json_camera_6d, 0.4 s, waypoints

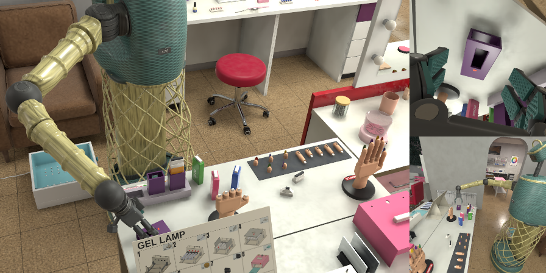R -201 296 1479, 34 54 77, -55 -55 63, 92. Camera 1258, 5 -78 -63
{"arm": {"position": [-0.201, 0.296, 1.479], "rotation": [-0.765, 0.634, -0.111, -0.548, -0.552, 0.628], "gripper": 0.092}}

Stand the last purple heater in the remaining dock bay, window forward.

{"arm": {"position": [-0.196, 0.305, 1.492], "rotation": [-0.764, 0.635, -0.113, -0.549, -0.549, 0.630], "gripper": 0.088}}
